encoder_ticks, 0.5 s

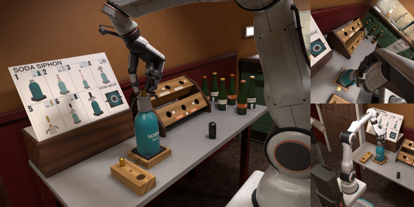R joints -8 9 87 -61 108 67, 582 -14 1057, 0 17 -98, -2 -98 -17, 33, tips 22 39 176, 34 93 178, 9 93 178, -14 58 86, -31 57 78. Torso joints 412. Base. Camera -41 544 1278, 67 -67 -32, -72 -69 -8
1955,2153,3041,1355,3272,2810,33,22,39,176,34,93,178,9,93,178,-14,58,86,-31,57,78,412,0,0,2048

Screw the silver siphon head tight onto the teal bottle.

2025,2018,3195,1629,2849,2291,32,21,40,177,34,93,178,9,93,178,-14,57,94,-30,56,83,412,0,0,2048
